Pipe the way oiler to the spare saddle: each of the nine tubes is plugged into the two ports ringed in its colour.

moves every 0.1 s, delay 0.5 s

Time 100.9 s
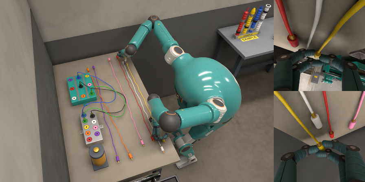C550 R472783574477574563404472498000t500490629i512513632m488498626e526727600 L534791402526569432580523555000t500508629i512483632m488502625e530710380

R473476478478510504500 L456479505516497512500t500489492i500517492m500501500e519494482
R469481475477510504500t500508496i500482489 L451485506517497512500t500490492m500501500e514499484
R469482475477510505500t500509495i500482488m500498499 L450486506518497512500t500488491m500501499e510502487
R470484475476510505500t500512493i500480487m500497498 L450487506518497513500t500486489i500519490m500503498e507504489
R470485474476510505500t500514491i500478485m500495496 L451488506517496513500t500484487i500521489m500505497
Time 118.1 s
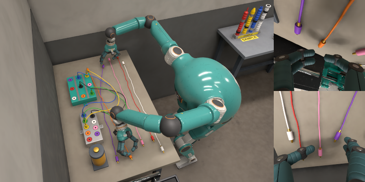C550 R448780559493600498406493468076t500481629i512574647m488574646e519724596 L487783377530575441571524567021t500520629i512482631m488483630e531713376

R460502482
R467507485
R477516490
R488518496
R498517499
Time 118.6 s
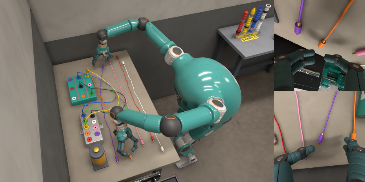C550 R433781553494600497405493468076t500481629i512574647m488574646e506723587 L487783377530575441571524567021t500520629i512482631m488483630e531713376

R507510502
R514503505
R518500506
R520500507
R521500507
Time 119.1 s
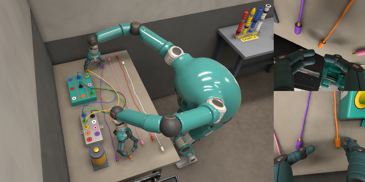C550 R419787547493600498405493468076t500481629i512574647m488574646e494724574 L487783377530575441571524567021t500520629i512482631m488483630e531713376

R521499507
R519500507
R516500506
R508498503
R500494500
